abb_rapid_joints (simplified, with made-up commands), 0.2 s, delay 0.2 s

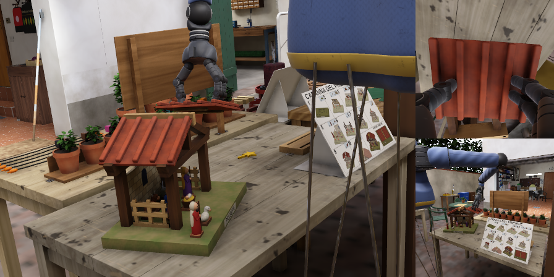R joints 94 36 -111 103 -61 13 -42, 709 -96 292, -16 26 -95, -93 -35 6, 98, tips 0 -63 177, 15 57 178, -15 57 178. Torso joints 912. Base. Camera -355 817 554, 73 -64 -26, -67 -73 -9
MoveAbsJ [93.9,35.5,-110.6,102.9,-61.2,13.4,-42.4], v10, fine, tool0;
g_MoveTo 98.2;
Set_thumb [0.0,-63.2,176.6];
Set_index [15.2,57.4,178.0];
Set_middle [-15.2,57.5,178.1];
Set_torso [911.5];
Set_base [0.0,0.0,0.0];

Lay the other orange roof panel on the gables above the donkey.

MoveAbsJ [92.2,30.9,-108.2,99.8,-57.2,18.6,-48.4], v200, fine, tool0;
g_MoveTo 83.5;
Set_thumb [0.0,-41.2,175.7];
Set_index [15.2,39.4,176.9];
Set_middle [-15.2,40.1,177.1];
